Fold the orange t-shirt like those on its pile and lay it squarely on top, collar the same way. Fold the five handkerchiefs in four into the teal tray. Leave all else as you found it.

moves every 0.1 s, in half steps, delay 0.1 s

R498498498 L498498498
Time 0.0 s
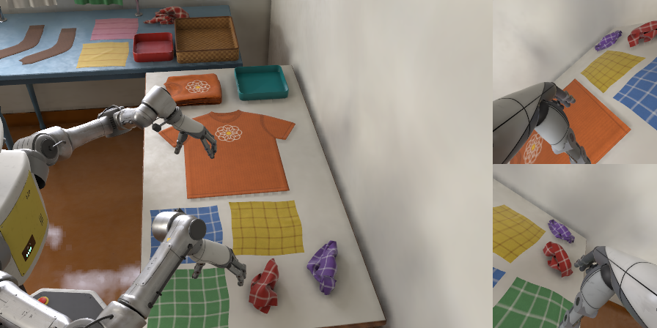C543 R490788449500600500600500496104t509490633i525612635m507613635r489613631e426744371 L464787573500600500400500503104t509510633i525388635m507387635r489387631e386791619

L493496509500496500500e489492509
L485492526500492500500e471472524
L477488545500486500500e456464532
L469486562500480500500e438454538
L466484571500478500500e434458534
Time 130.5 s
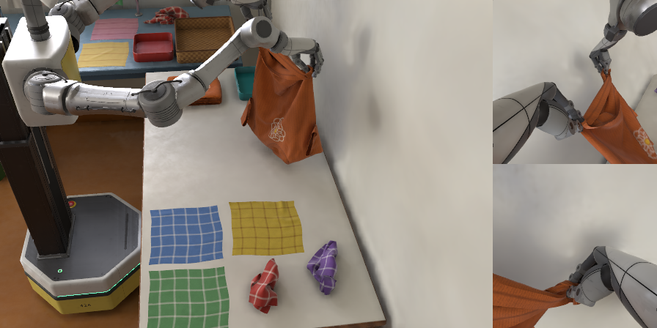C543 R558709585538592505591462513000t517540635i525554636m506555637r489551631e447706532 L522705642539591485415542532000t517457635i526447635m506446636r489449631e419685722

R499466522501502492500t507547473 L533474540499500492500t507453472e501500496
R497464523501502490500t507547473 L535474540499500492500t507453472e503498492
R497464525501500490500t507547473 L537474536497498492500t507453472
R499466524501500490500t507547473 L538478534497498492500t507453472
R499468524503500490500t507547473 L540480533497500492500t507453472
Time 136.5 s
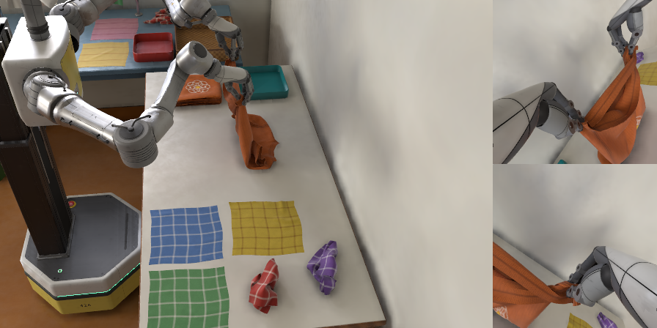C543 R504741589523597504596477513000t517540635i525555636m506554636r489551631e432719503 L495741655522597491410524536000t517456635i527446636m505447635r489449631e408696742

R457530495499500508500t507547472 L457532495503502506500t507454472e497506504
R457530495499500508500t507547472 L457530493503502508500t507454472e498504502
R457530495499500508500t507547472 L457528493503502508500t507454472e498504502
R459530495497500506500t507547472 L457530493503502508500t507454472
R459530495497500506500t507547472 L459532495503502508500t507454472
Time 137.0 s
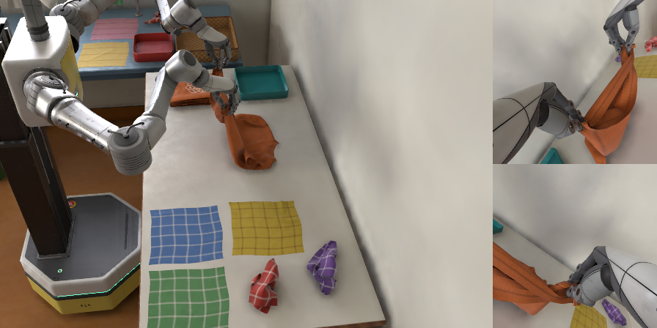C543 R491751587516599503598484513000t517540635i525555636m506554636r489551631e429722498 L482751653516598494409517538000t517456635i527446636m505447635r489449631e406698744

R459530495499500508500t507547472 L459532495503502508500t507454472
R459530495499500508500t507547472 L457532495503502506500t507454472
R459530495499500508500t507547472 L457530495503502506500t507454472
R465526496t507547472e491504491 L465524496503502506500t507454472
R473518497499500504500t507547472 L473518497501502506500t507454472
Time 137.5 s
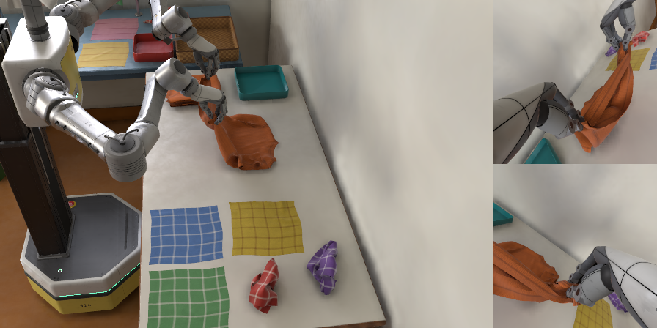C543 R480760585510600502599490513000t517540635i525554636m506554636r489551631e426724495 L471760652510599496409511540000t517456635i527446636m505447635r489449631e406701746

R484510498t507547472 L484510498t507454472
Rt507547472 Lt507454472
R498498500500500502500t507547472 Lt507454472
Rt507547472 L498498500t507454472
Rt507547472 Lt507454472
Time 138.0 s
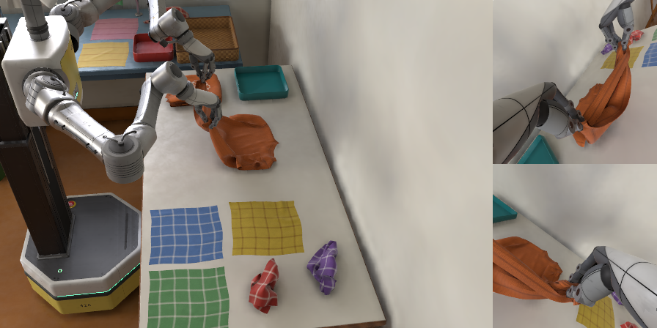C543 R478762585508600501599492513000t517540635i525554636m506554636r489551631e425724495 L468762651508600496409509541000t517456635i527446636m505447635r489449631e406702746

Rt507547472 Lt507454472
Rt507547472 Lt507454472
Rt507547472 Lt507454472
R500498500t507547472 L498500498t507454472
Rt507547472 Lt507454472
Rt507547472 Lt507454472
Rt507547472 Lt507454472
Rt507547472 Lt507454472
Rt507547472 Lt507454472
Rt507547472 Lt507454472
Rt507547472 Lt507454472
Rt507547472 Lt507454472
Rt507547472 Lt507454472
Rt507547472 Lt507454472
Rt507547472 Lt507454472
Rt507547472 Lt507454472
Rt507547472 Lt507454472
Rt507547472 Lt507454472
Rt507547472 Lt507454472
Rt507547472 Lt507454472
Rt507547472 Lt507454472
Rt507547472 Lt507454472
Rt507547472 Lt507454472
Rt507547472 Lt507454472
Rt507547472 Lt507454472
Rt507547472 Lt507454472
Rt507547472 Lt507454472
Rt507547472 Lt507454472
Rt507547472 Lt507454472
Rt507547472 Lt507454472
Rt507547472 L500498502t507454472
R500498504t507547472 Lt507454472 B499499500
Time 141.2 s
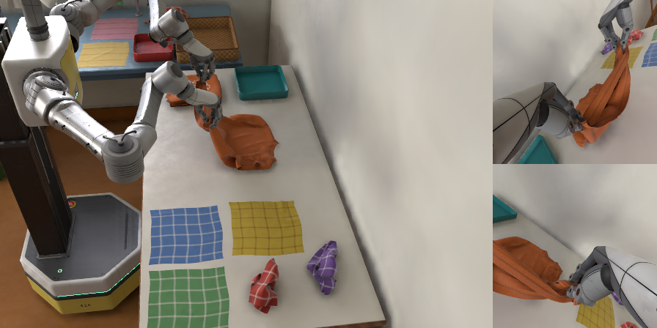C543 R478762585508600501599492513000t517540635i525554636m506554636r489551631e425724495 L468762651508600496409509541000t517456635i527446636m505447635r489449631e406702746

R503498506t507547472 L503498506t507454472 B497498500
R505496507t507547472 L507498507t507454472 B495497500
R507496509t507547472 L509496509t507454472 B494496500
R511498511t507547472 L511498511t507454472 B492496500
R516498512t507547472 L514498514t507454472 B490495500
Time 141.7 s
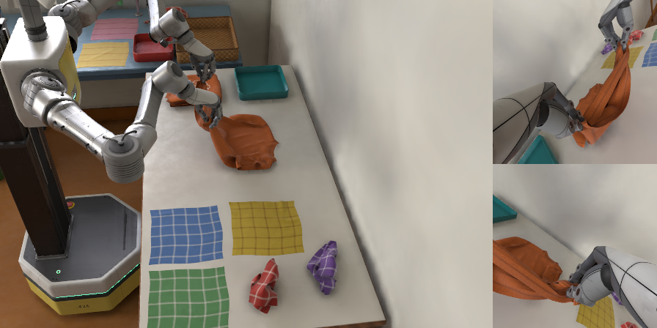C543 R478762585508600501599492513000t517540635i525554636m506554636r489551631e425725495 L469762651508600496409509541000t517456635i527446636m505447635r489449631e404702745

R516496516t507547472 L516498516t507454472 B489493500
R518496518t507547472 L518498516t507454472 B489493501
R520498518t507547472 L520498516t507454472e500496498 B488493501
R523500519t507547472 L523498519t507454472e500490496 B487492500
R521498520t507547472 L523498521t507454472e500496498 B486492500
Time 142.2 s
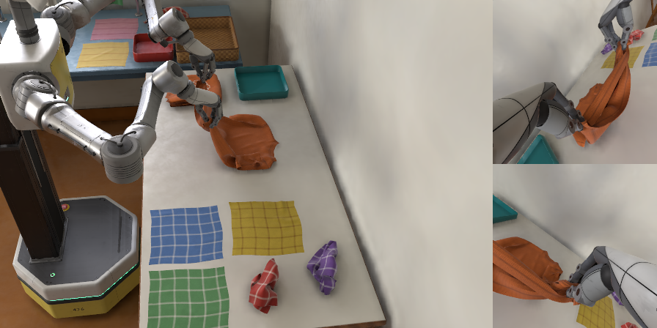C543 R478762586507600501599492513000t517540635i525554636m506554636r489551631e424726496 L469762652508600496409509541000t517456635i527446636m505447635r489449631e397702742

R520496518t507547472 L520498518t507454472 B486492500
R521498520t507547472 L521498520t507454472 B487492500
R520498518t507547472 L521498520t507454472 B487492501
R520500518t507547472 L520498518t507454472 B488492501
R518498516t507547472 L518498516t507454472 B489493500
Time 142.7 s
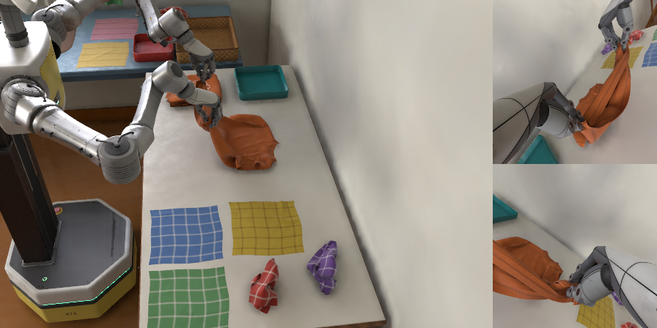C543 R478762586507600501599493513000t517540635i525554636m506554636r489551631e422727497 L469762652508600496409509541000t517456635i527446636m505447635r489449631e390701737

R516496514t507547472 L518498514502500498500t507454472 B490494500
R514498514t507547472 L514500514t507454472 B490494500
R512498513t507547472 L512498513t507454472 B492495500
R509498507t507547472 L507498509500500500500t507454472 B494496500
R507498505t507547472 L505498505t507454472 B496497500
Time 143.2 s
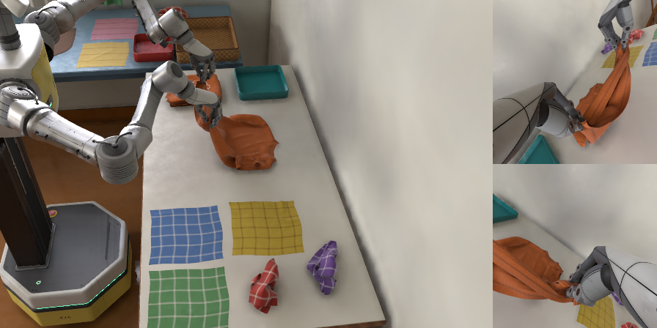C543 R478762585508600501599492513000t517540635i525554636m506554636r489551631e420728497 L468762652509600497409509541000t517456635i527446636m505447635r489449631e384701732

R502498504t507547472 L502498504t507454472 B497499500
Rt507547472 L500498502t507454472
Rt507547472 Lt507454472
Rt507547472 Lt507454472
Rt507547472 Lt507454472
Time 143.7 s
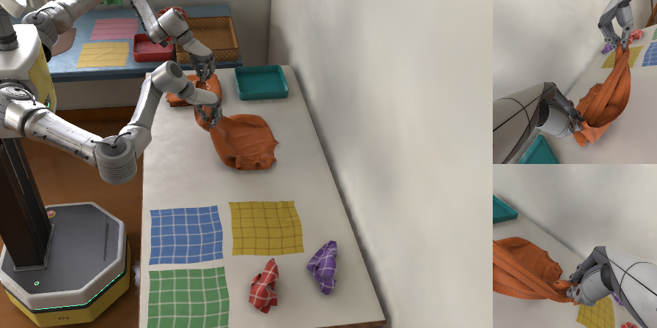C543 R478762586508600501599492513000t517540635i525554636m506554636r489551631e419728497 L468762652508600496409509541000t517456635i527446636m505447635r489449631e384701732

Rt507547472 L498498498t507454472
Rt507547472 Lt507454472
R498498500t507547472 Lt507454472
Rt507547472 Lt507454472
Rt507547472 Lt507454472
Rt507547472 Lt507454472
Rt507547472 Lt507454472
R492502499t507547472 L494502499t507454472
R484510500t507547472 L486510500500504500500t507454472
R474518499500502502500t507547472 L478518501502506502500t507454472
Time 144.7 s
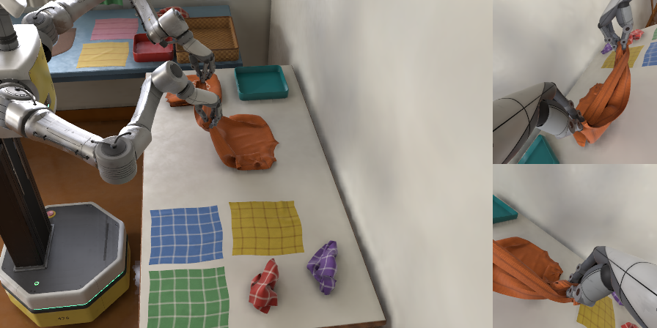C543 R478762585508600501599492513000t517540635i525554636m506554636r489551631e419728497 L468762652508600496409509541000t517456635i527446636m505447635r489449631e384701732

R466524498500504504500t507547472 L472526501502508504500t507454472
R464528498t507547472 L470530502502508504500t507454472
R464530498498502502500t507547472 L470530502500508504500t507454472
R464530498499504504500t507547472 L468530500500508504500t507454472
R464530498499504504500t507547472 L470530500502508502500t507454472
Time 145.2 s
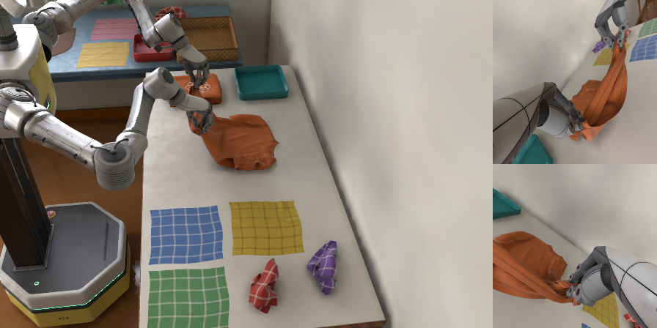C543 R469769585506600501599494511000t517540635i525554636m506554636r489551631e418733496 L461770652506600497412506548000t517456635i527446636m505447635r489449631e381704735

R464530500499502504500t507547472 L470530500502508502500t507454472
R464530500500502504500t507547472 L470532500500510504500t507454472
R464530498500504504500t507547472 L470532500500510504500t507454472
R464532498t507547472 L470532500502508504500t507454472
R464532500499504504500t507547472e498516502 L470532500502508504500t507454472
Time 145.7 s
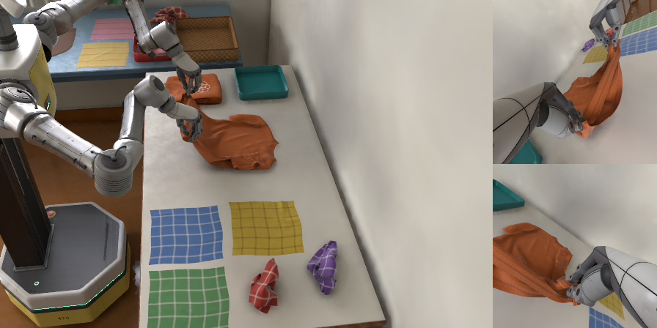C543 R459779585503600501600497507000t517540635i525554636m506554636r489551631e416740495 L452780652502600499417503555000t518455635i527446636m505447635r489449631e379709737

R464532500t507547472 L470532500502508504500t507454472
R466530500498504502500t507547472 L470532500500510502500t507454472
R466532498500504502500t507547472 L472530499500510502500t507454472e497512504
R466532500500504502500t507547472 L472532501500508502500t507454472e497514504
R466532500500506502500t507547472 L472532499500510500500t507454472e495514507
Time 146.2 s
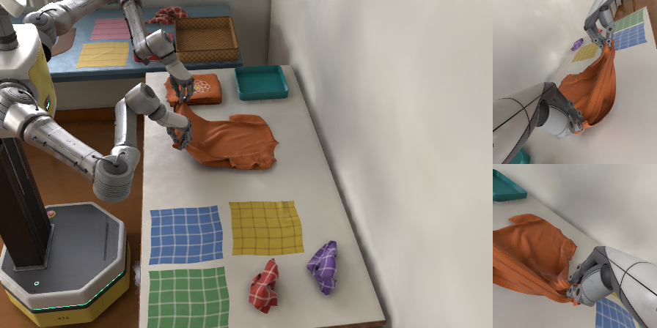C543 R449788585500600500600500504000t517540635i525554636m506554636r489551631e415746495 L445789652500600500422500562000t518455635i527446636m505447635r489449631e377713739

R466532500500506502500t507547472 L470532500500510500500t507454472e496518502
R464534498498506500500t507547472 L470532500500510500500t507454472
R466534498498506500500t507547472 L472532501500510500500t507454472
R468532500500508500500t507547473 L472532501500510500500t507454472
R466534500500508500500t507547473 L472532499500508500500t507454472
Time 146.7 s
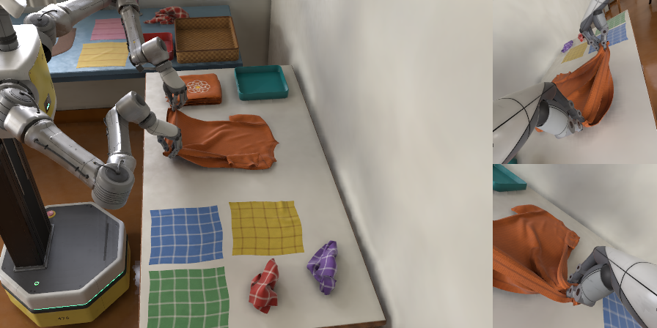C543 R441797585500600500600500498000t517540635i525554636m506554636r489551631e414753496 L438797653500600500427500569000t518455634i527446636m505447635r489449631e375717741

R466534500500506500500t507547473 L470534500500508500500t507454472
R466536500500506500500t507547472e491530507 L472534499500510500500t507455472
R468536500500506500500t507547472e491526507 L472534499500510500500t507455472
R468534500500506500500t507547473e491530509 L472534499500510500500t507455472
R468534500500506500500t507547473e489532509 L472534499500510500500t507454472
